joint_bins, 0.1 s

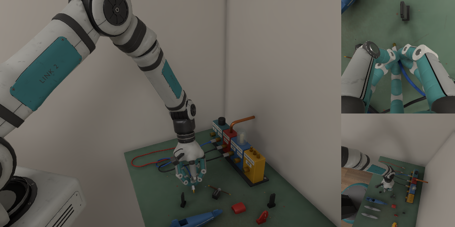R joints 22 54 98 -21 42 -34, 489 -239 41, -27 -15 -95, 83 46 -31, 4, tips 0 -9 140, 10 -4 145, 9 6 143, -9 5 143, -9 -4 145. Torso joints 794. Base. Camera -115 -428 662, 81 33 -48, 32 -94 -9

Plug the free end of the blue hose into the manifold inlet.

126 124 128 122 135 120 7 128 128 128 128 128 128 128 128 128 128 128 128 128 128 128 128 128 128 128
